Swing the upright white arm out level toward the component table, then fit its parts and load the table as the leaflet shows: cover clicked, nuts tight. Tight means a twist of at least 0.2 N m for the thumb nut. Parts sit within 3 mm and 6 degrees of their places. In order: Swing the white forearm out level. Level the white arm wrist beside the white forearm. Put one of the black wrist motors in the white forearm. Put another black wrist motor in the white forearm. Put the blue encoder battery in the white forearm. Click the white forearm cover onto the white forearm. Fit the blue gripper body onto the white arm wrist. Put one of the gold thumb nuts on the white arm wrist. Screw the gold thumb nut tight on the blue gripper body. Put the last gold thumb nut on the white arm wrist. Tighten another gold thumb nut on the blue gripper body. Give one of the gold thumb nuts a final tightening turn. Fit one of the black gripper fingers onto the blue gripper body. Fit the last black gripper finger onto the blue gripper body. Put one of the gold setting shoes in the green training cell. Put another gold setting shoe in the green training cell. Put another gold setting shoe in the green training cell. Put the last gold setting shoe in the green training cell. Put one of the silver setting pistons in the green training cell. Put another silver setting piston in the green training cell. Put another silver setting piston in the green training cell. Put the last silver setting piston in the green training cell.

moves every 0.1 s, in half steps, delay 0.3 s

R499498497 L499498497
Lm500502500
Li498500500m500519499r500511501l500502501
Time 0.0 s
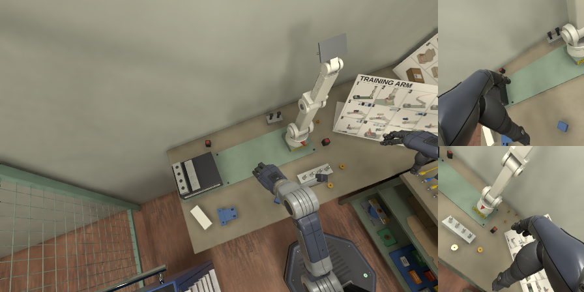C566 R625681308500600500453500588096t515488623i521606624m504606625r487607622l472604602e702673276 L525698294500600500547500412096t515512623i521394624m504394625r487393622l472396602e553696213

Li496500500m500544485r500542494l502524507
Li495500500m501554462r502563467l506554496
Lm502539457r503549448l507560468
Li498500500m502516471r502521458l505536455
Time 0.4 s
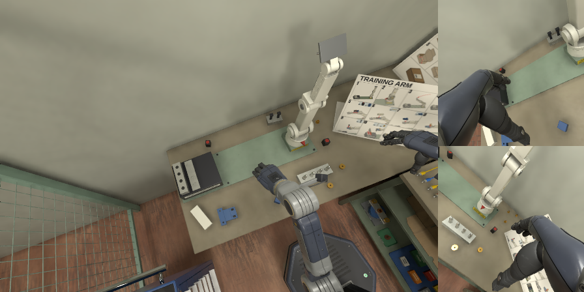C566 R625681308500600500453500588096t515488623i521606624m504606625r487607622l472604602e702673276 L525698294500600500547500412091t515512623i519394624m504418622r487412622l472404606e553695213

L501500498l501510466
Lm500501494l500499485
Lm500500495r500500498
R501504498 L499504497r500500498l500499497
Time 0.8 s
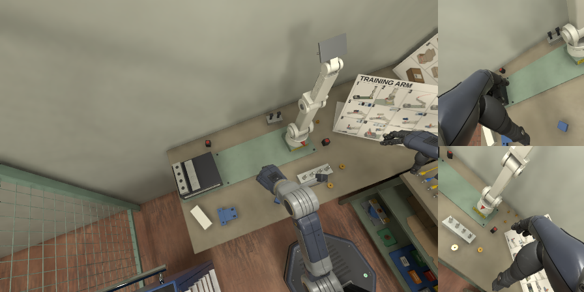C566 R625681308500600500453500588096t515488623i521606624m504606625r487607622l472604602e702673276 L525698294500600500547500412072t515512623i515395624m506456579r490461571l479462566e553695213

R502516496e500516500 L500514496r500500498e500516500
R500530496e499532502 L500530496r500500498e499532502
R499542497e500542500 L501542498l501500500e500542500
R500550500e500548491 L500552500r500499499e502544495
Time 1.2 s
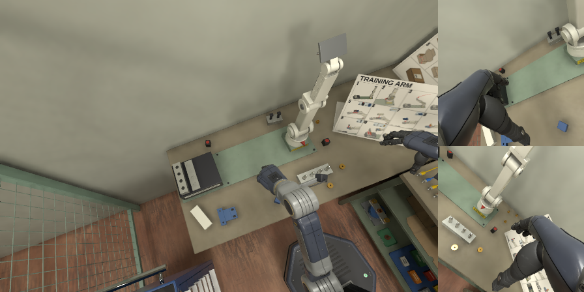C566 R625683308500600500453500588096t515488623i521606624m504606625r487607622l472604602e702674275 L525700294500600500547500412072t515512623i515394624m506456574r490461568l478461560e553697213

R501548498e501546494 L499548497r500499499e502542496
R500540496e500540500 L500540496e500540500
R500536496e498538504 L499534497e498538504
R499538497e499540502 L501538498e499540502
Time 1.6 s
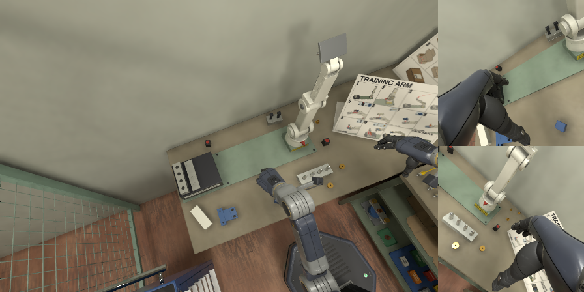C566 R625693308500600500453500588096t515488623i521606624m504606625r487607622l472604602e702684274 L525710294500600500547500412072t515512623i515394624m506456574r490460567l479461560e554706212

R499538497e499540502 L501540498e499540502
R501538498e499540502 L499540497e500540500
R501538498e499540502 L499538497e499540502
R499530497e499534508 L501530498e498538505
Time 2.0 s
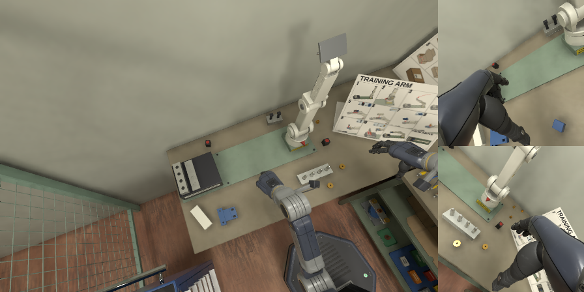C566 R625702308500600500453500588096t515488623i521606624m504606625r487607622l472604602e702693274 L525719294500600500547500412072t515512623i515394624m506456574r490460566l479461560e554715212

R499516497e499522513 L501516498e496528509
hold
hold
hold
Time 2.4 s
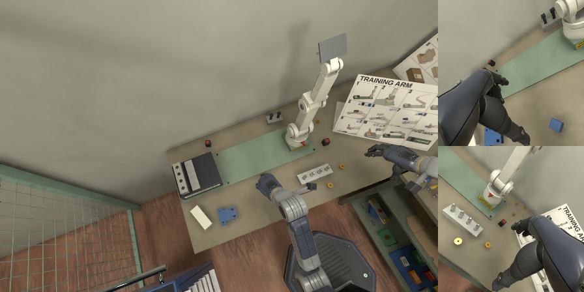C566 R625708308500600500453500588096t515488623i521606624m504606625r487607622l472604602e702700276 L525726294500600500547500412072t515512623i515394624m506456574r490460566l479461560e553723213

hold
hold
Le509500504
Le526500509
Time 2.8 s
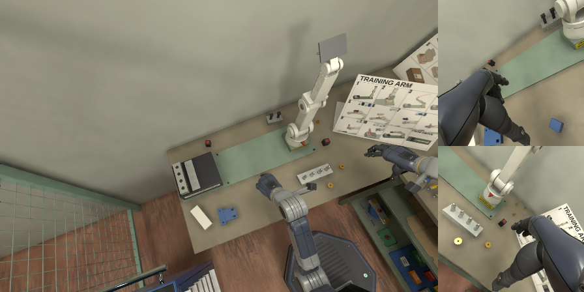C566 R625708308500600500453500588096t515488623i521606624m504606625r487607622l472604602e702700276 L525725294500600500547500412072t515512623i515394624m506456574r490460566l479461560e553723213

Le537500514
Le543498517
Le542496519
Le542494519
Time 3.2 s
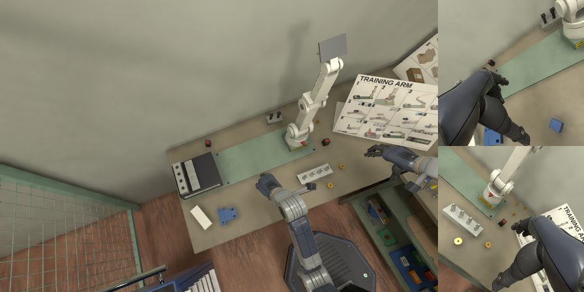C566 R625708308500600500453500588096t515488623i521606624m504606625r487607622l472604602e702700276 L525726294500600500547500412072t515512623i515394624m506456574r490460566l479461560e558723215

Le544492519
Le546488520
Le548486521
Le549482524
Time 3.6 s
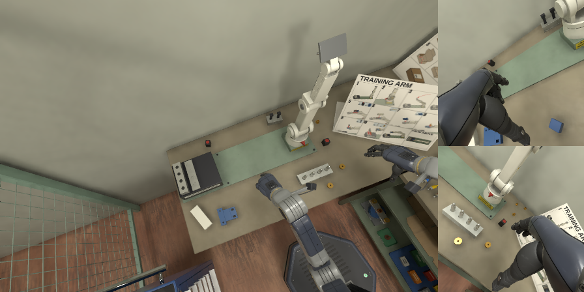C566 R625708308500600500453500588096t515488623i521606624m504606625r487607622l472604602e702700276 L525725294500600500547500411072t515512623i515394624m506456574r490460566l479461560e567722219

L499498497e550478526
Le551474527
Le551470527
Le552464530
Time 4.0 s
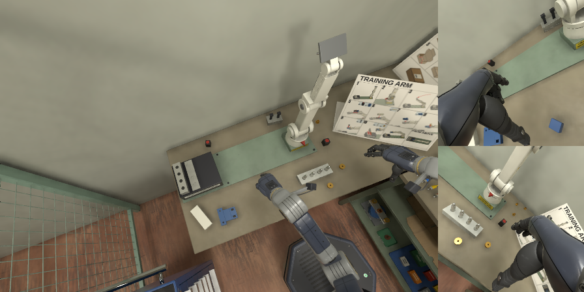C566 R625708308500600500453500588096t515488623i521606624m504606625r487607622l472604602e702700276 L525725294500600500547500411072t515512623i515394624m506456574r490460566l479461560e575719222

Le552458530
Le552452532
Le551446533
Le548440534
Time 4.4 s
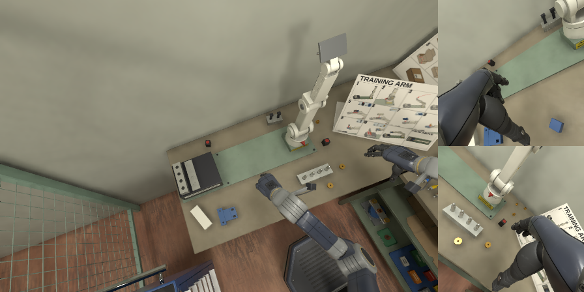C566 R625708308500600500453500588096t515488623i521606624m504606625r487607622l472604602e702700276 L525725294500600500547500411072t515512623i515394624m506456574r490460566l479461560e586712228

Le545432533
Le540426533
Le534422532
L499500497e524436526
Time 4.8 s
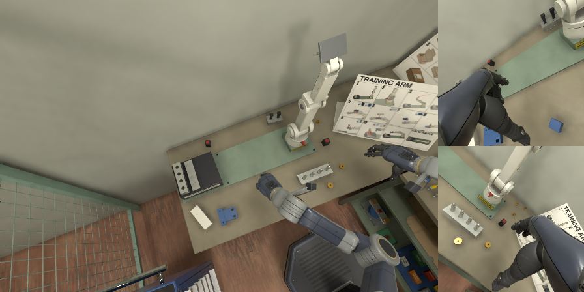C566 R625708308500600500453500588096t515488623i521606624m504606625r487607622l472604602e702700276 L525725294500600500547500411072t515512623i515394624m506456574r490460566l479461560e598701235

Le512466512
hold
hold
Rt500501500i500499500m500499500r500499500 L498498495t500499500i500501500
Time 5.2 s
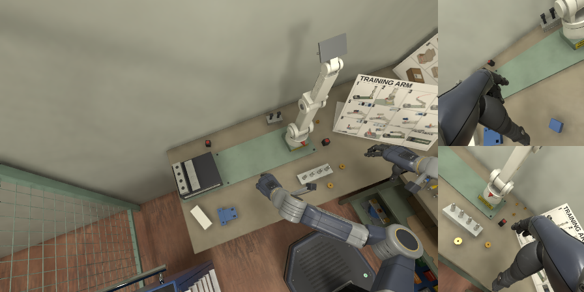C566 R625708308500600500453500588096t515488623i521606624m504606625r487607622l472604602e702700276 L525726294500600500546500411072t515512623i515394624m506456574r490460566l479461560e605684242

R502492501498500504500t500509501i500491501m500491500r500491500l500493504 L493490486500502500500t500491502i500509502
R503484508495500511500t500512501i500487501m500488500r500488500l500491505 L485482476500504500500t500487501i500512501
R505472518490500517500t500515501i500487501m500488500r500488500l501491504 L471470457500506500500t500486501i500515501
R507462525487500525500t500513500i500488500m500488500r500488500l501490504 L461460439500510500500t500489500i500512500
R506454527485500528500t500512500i500489500m500488500r500488500l500492502 L453454429501512498500t500489500i500512500e452482535
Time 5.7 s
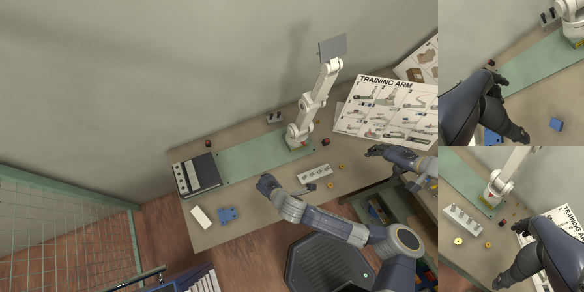C566 R625708308499600499453500588096t515491624i521602625m504603625r488603622l472603603e702700276 L525725293500600500546500411067t515509624i515398625m506456574r490460566l479461560e605684243

R505452528484500532500t500506500i500490500m500488500r500488500l500491501 L450452425501514498500t500488500i500512500e438478541
R507450529484500532500t500505500i500496500m500495500r500495500l500495500 L449452423500514500500t500489500i500512500e428478540
R509452530485502533500i500497500m500496500r500496500l500495500 L449452423500516500500t500490500i500505500e418478538
R507452529484500532500t500503500 L449452423500516500500t500502500e407478533
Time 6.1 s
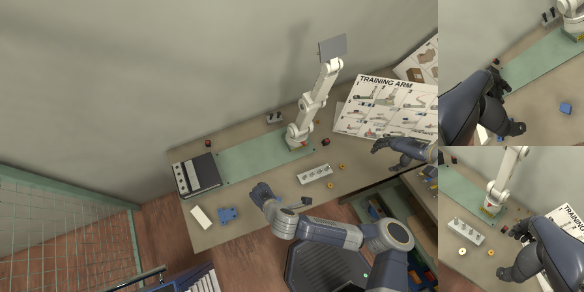C566 R626700313482598490453501588062t515509624i521585626m504587625r488586622l473589609e703701274 L517717282500600500540500408042t515493625i515416625m506456574r490460566l479461560e598682248

R507454529484500532500t500503500i500497500 L449452423500516500500t500491499i501512498m500500499r500500498l500500499e401458531
R505454528484500532500t501514498i500491499m500495499 L449452423499516497500t500498500i500502500m499500500r500500499l500501500e403426531
R505454528484500532500t500504500i500497500m500498500 L451450424499518497500t501488498i501510498m500500499l500500499e400402524
R505454528484500532500t500497500i500503500m500501500 L451452424500518500500t500501500i499496501m500500501r500500501l500500501e400394508
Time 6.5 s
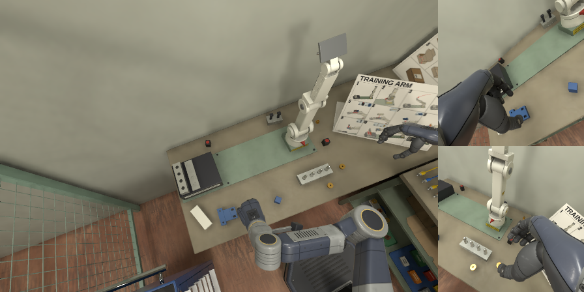C566 R626689320459588478453500588051t515513624i521579626m504579625r488579622l472582609e703701274 L506706265499600500529501404026t515482625i515425625m506456574r490460566l479461560e580677255

R507454529484502532500e497498507 L451452424500516500500e404396495
R508454527484502532500e490496513 L453454424500516500500t499504501e410398480
R506454527484500530500 L456458430498514499500e423404470
R503456528484500530500 L466466448498510499500e447426472
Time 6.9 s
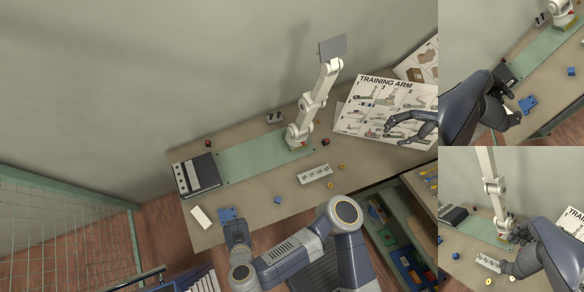C566 R627677327437570466453500588044t515518624i521577625m504578625r488579622l472581609e701699277 L494695247500600501515501401017t516476624i516431625m506457574r490460566l479461559e553652259

R505456528484500532500 L478478466500506500500e468448477
R505456528484500532500 L489490484499504502500e488474488
R505456528484500532500 L498496495
R505456528484502532500 L501498498
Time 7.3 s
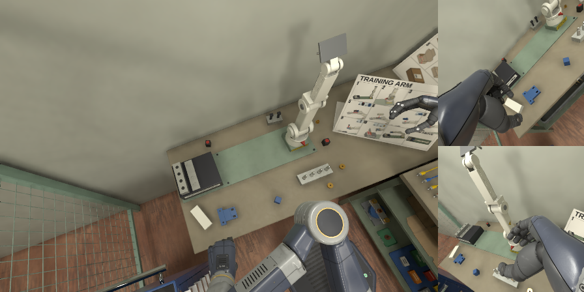C566 R627667333423549459453500588048t515515624i521578625m504579625r488579622l472581609e698699280 L486686234500600500506500400021t515479625i515428626m506456575r490460566l479461560e540636253

R503458528484502532500
R504460526484500530500
R503462523485500528500
R502470516488500521500
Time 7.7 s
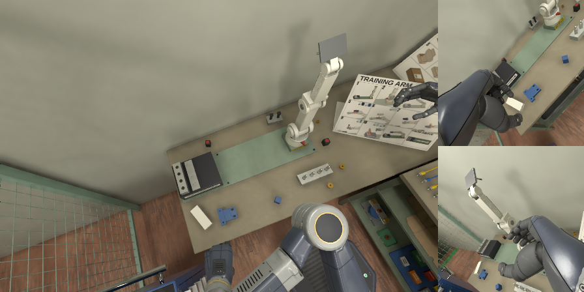C566 R628658339415526455453500588048t515515624i521578625m504579625r488579622l472581609e696699283 L485686233500600500505500400021t515479625i515428626m506456575r490460566l479461560e540635253

R500480509494500515500
R501488503497500507500
hold
hold
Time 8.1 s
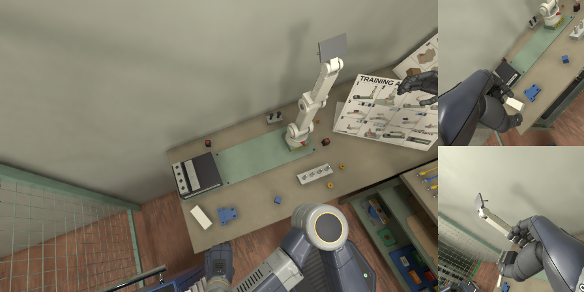C566 R629649345412504453453500588048t515515624i521578625m504579625r488579622l472581609e692699286 L485686233500600500505500400021t515479625i515428626m506456575r490460566l479461560e540635253

hold
hold
hold
R498498495 L500500496
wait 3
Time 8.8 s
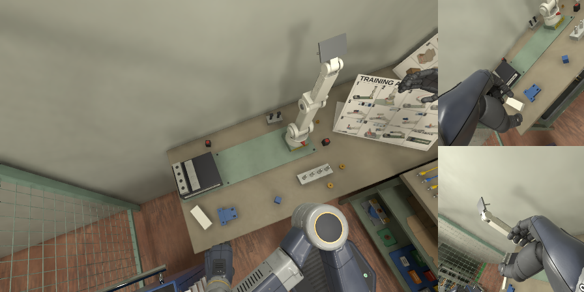C566 R629648346412500453453500588048t515515624i521578625m504579625r488579622l472581609e692699286 L485686233500600500505500400021t515479625i515428626m506456575r490460566l479461560e540635253

B502502499
B508508497
B518516493
B527525489
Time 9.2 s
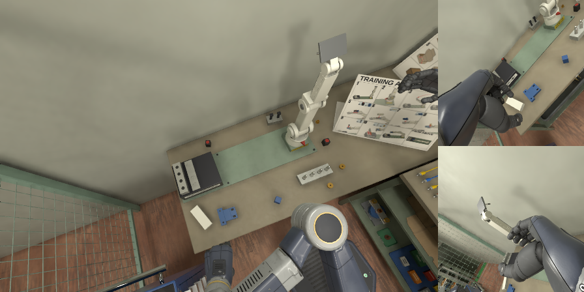C566 R629648345412500453453500588048t515515624i521578625m504579625r488579622l472581609e691699286 L485686233499600500505500400021t515479625i515428626m506456575r490460566l479461560e540635253

B535532487
B541537485
B545540483
B546542481
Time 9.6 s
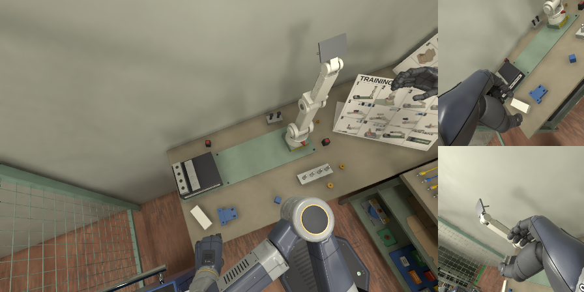C566 R622648349411500455455500589048t515515624i521578625m504579625r488579622l472581609e684699288 L475685240499600500502500400021t515479625i515428626m506456575r490460566l479461560e532635258

B546542481
B545540482
B541536484
B535531487
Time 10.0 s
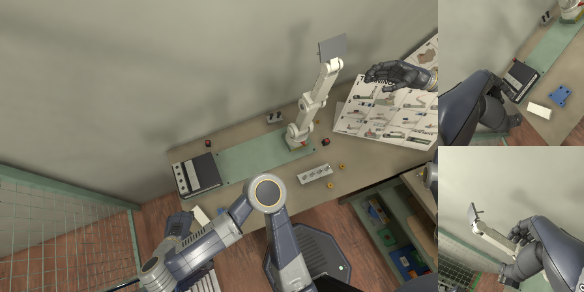C566 R602648360408500461461500592048t515515624i521578625m504579625r488579622l472581609e660699295 L450686260500600500496500400021t515479625i515428626m506456575r490460566l479461560e506635275

B527525490
B519518493
B510509496
hold
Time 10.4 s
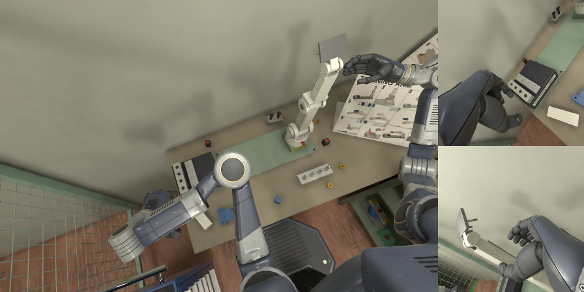C566 R590648367407500464464500593048t515515624i521578625m504579625r488579622l472581609e648699300 L434686274500600500493500400021t515479625i515428626m506456575r490460566l479461560e493635285

hold
hold
hold
hold
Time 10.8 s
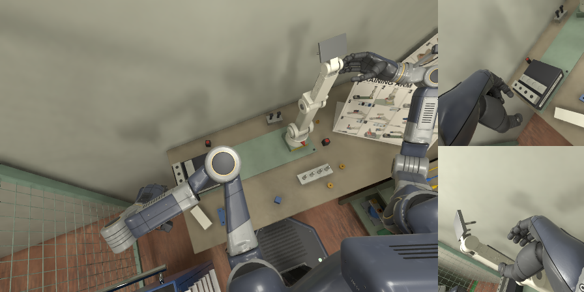C566 R588647369406500465465500594048t515515624i521578625m504579625r488579622l472581609e642699302 L430686277500600500492500400021t515479625i515428626m506456575r490460566l479461560e488635289

hold
hold
hold
hold
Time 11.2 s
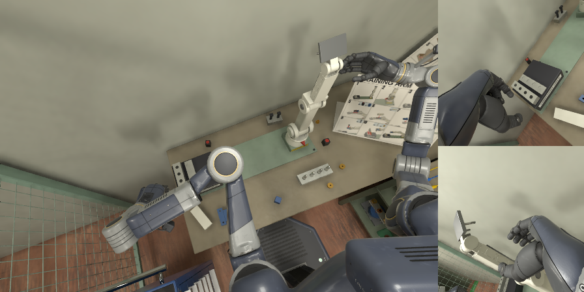C566 R588648369406500465465500594048t515515624i521578625m504579625r488579622l472581609e643699302 L431686277500600500492500400021t515479625i515428626m506456575r490460566l479461560e488635289

R499498497
R489498495
R480498491
R468498484
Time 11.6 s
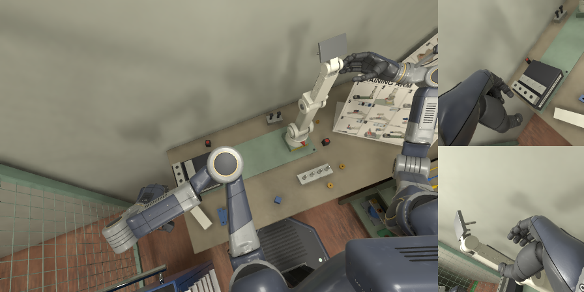C566 R588648369406500465465500594048t515515624i521578625m504579625r488579622l472581609e643699302 L431686277500600500492500400021t515479625i515428626m506456575r490460566l479461560e488635289

R455496478
R448496475
R445498476
R447496477
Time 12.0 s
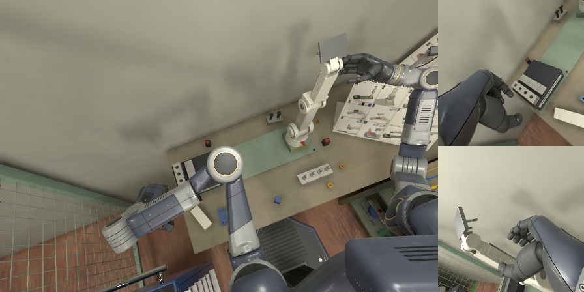C566 R581647366406500465465500594048t515515624i521578625m504579625r488579622l472581609e640701301 L431686277500600500492500400021t515479625i515428626m506456575r490460566l479461560e488635289

R452496479
R464498482500502500500e495508496
R477498488e499504497
R490498493e498502499
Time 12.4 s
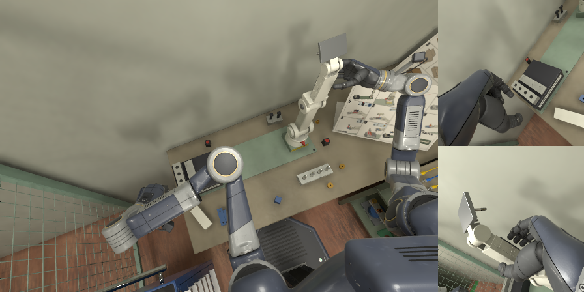C566 R570647362406500465465500594048t515515624i521578625m504579625r488579622l472581609e637704301 L431686277500600500492500400021t515479625i515428626m506456575r490460566l479461560e488635289

Re497500501
hold
Rt500504500i500496500m500496500r500496500l500496500
Rt500512500i500488500m500488500r500488500l500488500
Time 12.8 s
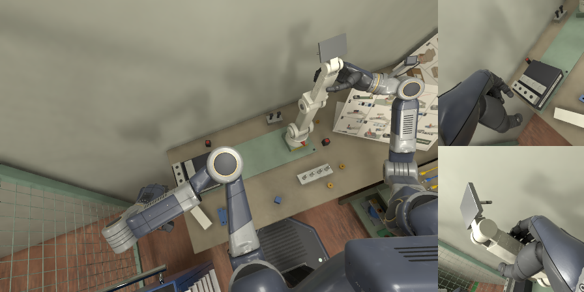C566 R567647361406500466466500594048t515515624i521578625m504579625r488579622l472581609e637705300 L431686277500600500492500400021t515479625i515428626m506456575r490460566l479461560e488635289

Ri500488500m500488500r500488500l500488500
Rt500510500i500488500m500488500r500488500l500488500
Rt500502501i500494500m500501500r500494500l500495500
Rt501514496i500493498m500495498l500499500
Rt503532488i499487495m500491496l501497499
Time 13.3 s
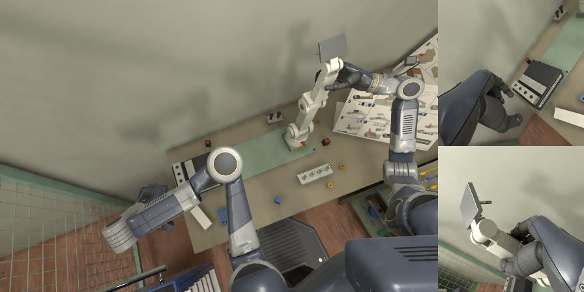C566 R567647361406500466466500594030t515524624i521568626m504570626r488569622l472571609e637705300 L431686277500600500492500400021t515479625i515428626m506456575r490460566l479461560e488635289

Rt505543478i499482492m501486494
R500498496500500500500t505541480i499480492
R497500497500504500500t505542479i499476491m501482494r500497500
R497500497500512500500l501496500
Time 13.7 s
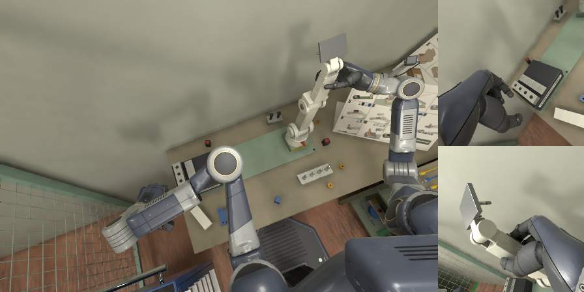C566 R567647361406500466466500594025t515527624i521564625m504569626r488563622l472569609e637705300 L431686277500600500492500400021t515479625i515428626m506456575r490460566l479461560e488635289

R498500495498520499500
R496500494498528499500
R493500495498536499500t505538482i501478491r500499500
R492500494499540497500t505537483i502480492m500482493r501494498l501495499
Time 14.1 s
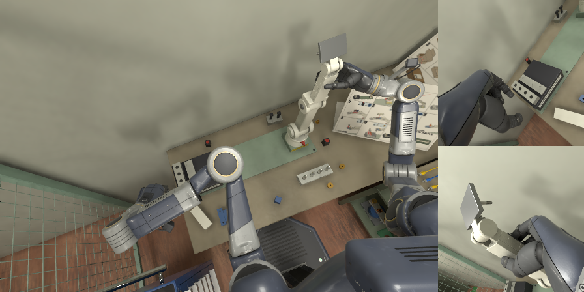C566 R567647361404500471471499596024t515528624i519564626m504570626r488561622l472570609e637706299 L431686277500600500492500400021t515479625i515428626m506456575r490460566l479461560e488635289

R492500494499540497500i501486495l501495499
R492498494498540499500t504537483i500489496r500498499
R492498492498540499500t504538483m501483493r499501500e490514487
R492498494500540500500
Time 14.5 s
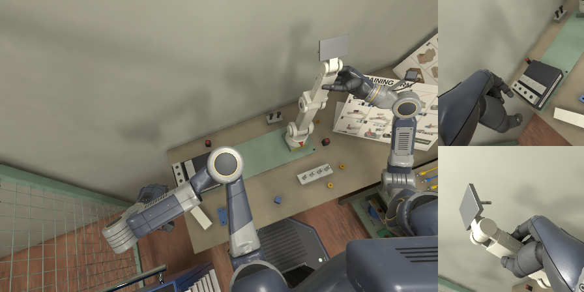C566 R566647361400500498498499600021t516528624i521558623m504569627r488557621l472570609e636712291 L431686277499600500492500400021t515479625i515428626m506456575r490460566l479461560e488635289

R492500494500540500500
R492498494498540499500t504539482i500490497r500498500
R491498496498540499500
R491498496497540501500
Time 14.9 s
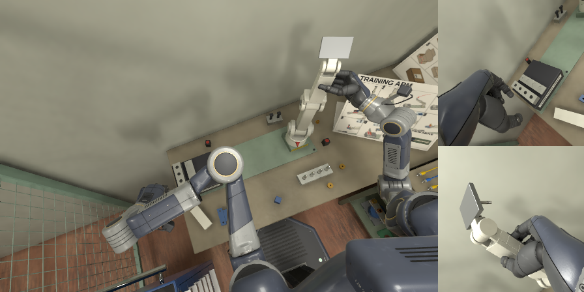C566 R565647361403500526526499597021t516528624i520558623m504569626r487558621l472570609e632715289 L431686277499600500492500400021t515479625i515428626m506456575r490460566l479461560e488635289

R491498496497540501500m501482492r500502500
R490498498500540500500
R492498499500540500500e459490532
R492498499498540499500r501496499e461484539
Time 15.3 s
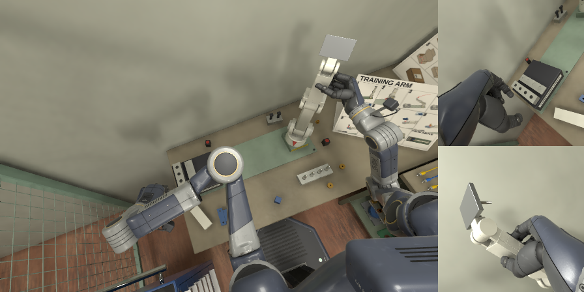C566 R565647361413500548548500587021t515528624i520558623m504569627r487557621l472570609e625717291 L431686277499600500492500400021t515479625i515428626m506456575r490460566l479461560e488635289

R492498499498540499500e455480542
R491498500499540502500e453478543
R491498500499540502500t504540481m500481492r499500500
R491498500498540499500
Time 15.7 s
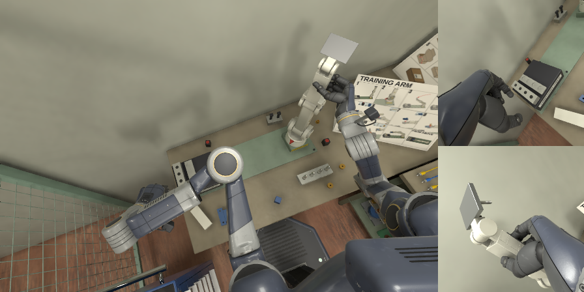C566 R564647362432500573573499568021t515528624i520558623m505569626r488557621l472570609e615715298 L431686277500600500492500400021t515479625i515428626m506456575r490460566l479461560e488635289

R491498500498540499500
R491498500499540502500
R492498499499540502500
R492498499498536499500e443480514
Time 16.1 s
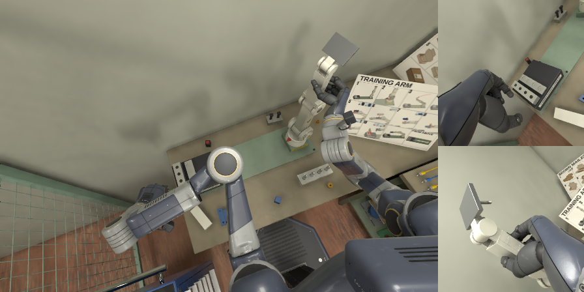C566 R563647362455500589589500545021t515528624i520558623m504569626r487557621l472570609e605711305 L431686277500600500492500400021t515479625i515428626m506456575r490460566l479461560e488635289

R495498498498528499500e449490502
R497498497499520502500t503530488i500490497m500486494r501498499l500496500
R499498497499514502500t501510497i500494498m500495498r500498499l500498500
R499498497t500499500i500497499m500500499r500499499l500499500
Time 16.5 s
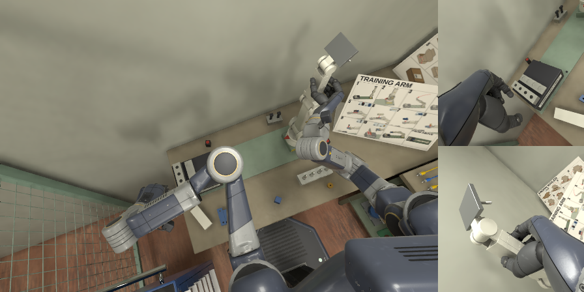C566 R563647363477499597597500523022t515528624i520560624m504570626r487558621l472571609e597708308 L431686277499600500492500400021t515479625i515428626m506456575r490460566l479461560e488635289

Rt500498500i500498499m501502499r500500499l500501500
Rt500498500i500500499m500503499r500502500l500502500
Rt500497500i500502500m500504500r500503500l500504500
Rt500488501i500513501m500510500r499517500l500510499
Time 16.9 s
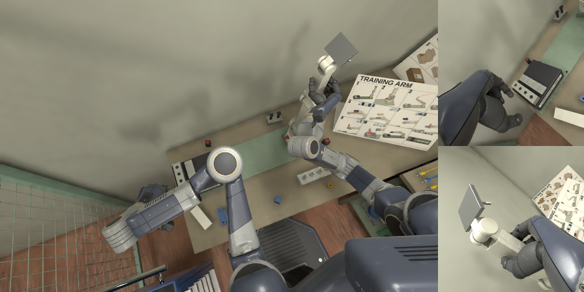C566 R563647363484499599599500516027t515526624i521563625m504571626r487560621l472573610e594707308 L431686277500600500492500400021t515479625i515428626m506456575r490460566l479461560e488635289

Rt500484501i500522501m500513500r499526499l501513500
Rt500488500i500520500m500508499r501520500l501507500
Ri500508500r502508500l501503500
Rt500499500
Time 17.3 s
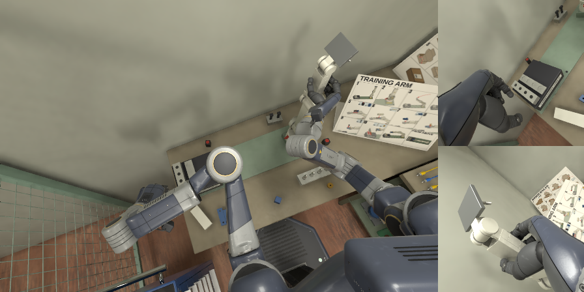C566 R563647363486499599599500514043t515518624i521572625m504579626r486572622l472581609e593706308 L431686277500600500492500400021t515479625i515428626m506456575r490460566l479461560e488635289

Ri500498500r500499500
Rr500499500
R503498499500494500500l500500499e498510490
R505500498500488500500e500520480
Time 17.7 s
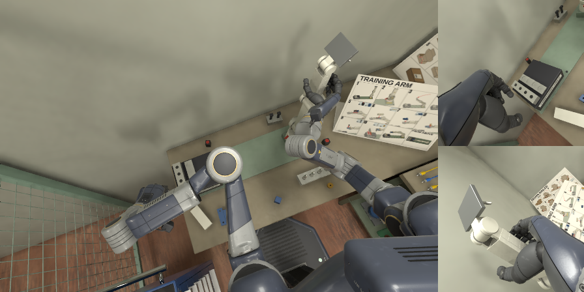C566 R563647363486500599599500514061t515509624i521585625m504584625r488586621l473587610e593706308 L431686277500600500492500400021t515479625i515428626m506456575r490460566l479461560e488635289

R505500498500478500500e508528473
R507498499500470500500
R510498498500466500500
R510500498500464500500
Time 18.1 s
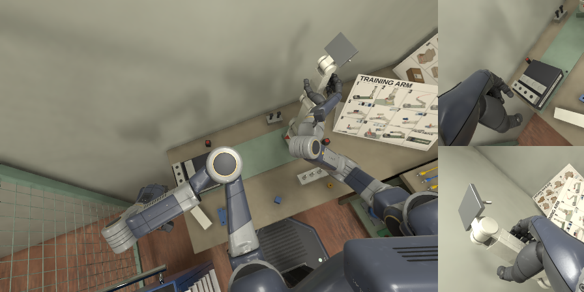C566 R563647363477500597597500523060t515509624i521584625m504584625r488585621l473587609e593710305 L430686277500600500492500400021t515479625i515428626m506456575r490460566l479461560e488635289

R509500500500462500500
R507500499500462500500
R507498499500462500500
R507498499502462501500
